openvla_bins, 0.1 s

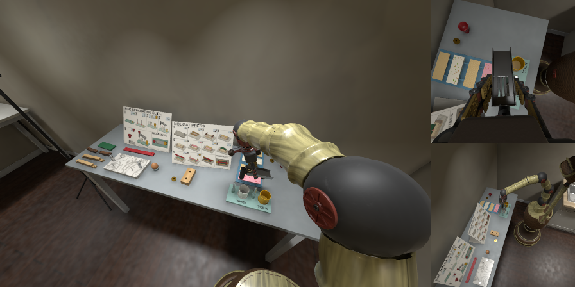R 200 141 745, 32 70 63, 1 67 -74, 51. Camera 808, 0 -74 -67

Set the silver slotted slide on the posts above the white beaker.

121 130 130 128 139 138 81
